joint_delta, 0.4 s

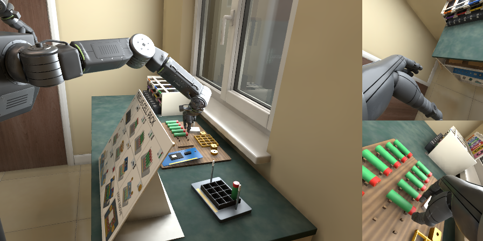R joints 100 25 138 62 -90 -67 -124, 525 -508 46, 0 0 -100, 82 57 0, 14, tips 12 21 105, 13 58 106, 5 37 62, -8 34 56, -18 33 50. L joints -11 129 32 126 98 -57 60, 446 228 348, 0 0 -100, -100 0 0, 81, tips 13 10 103, 18 -89 104, 3 -90 105, -11 -90 102, -24 -88 86. Torso joints 703. Base. Camera -478 -746 500, 90 24 -38, 28 -96 6

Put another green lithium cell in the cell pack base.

R450495491475548493498499t500500500i500499500m500500500r500500500l500500500 L501500500500501499499500 B500500500
